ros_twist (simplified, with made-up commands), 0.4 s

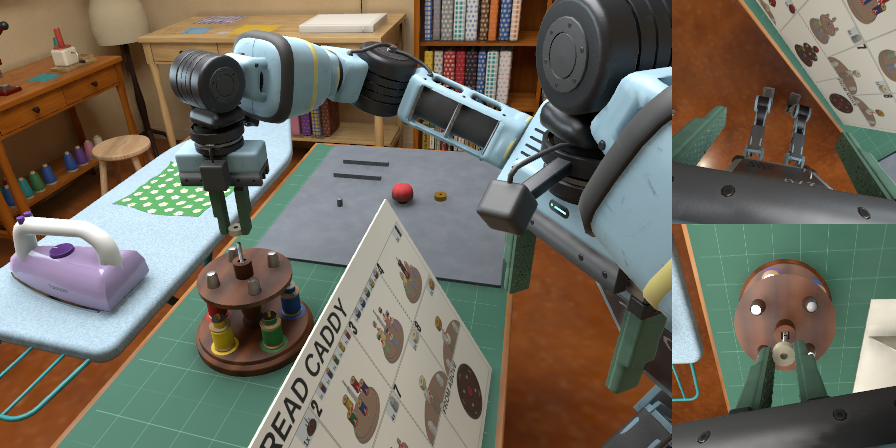R 562 -374 206, 0 -1 -100, -89 45 -1, 21. L 362 54 299, 0 0 -100, 0 -100 0, 110. Base. Camera 618 301 592, -25 -82 -52, -94 33 -7

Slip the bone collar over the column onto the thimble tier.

right_twist: {linear: {x: 0.002, y: 0.008, z: -0.033}, angular: {x: 0.02, y: 0.00, z: 0.00}}
right_gripper: {position: 0.018}
left_twist: {linear: {x: 0.000, y: 0.000, z: 0.000}, angular: {x: 0.00, y: 0.00, z: 0.00}}
left_gripper: {position: 0.110}
cmd_vel: {linear: {x: 0.000, y: 0.000}, angular: {z: 0.000}}
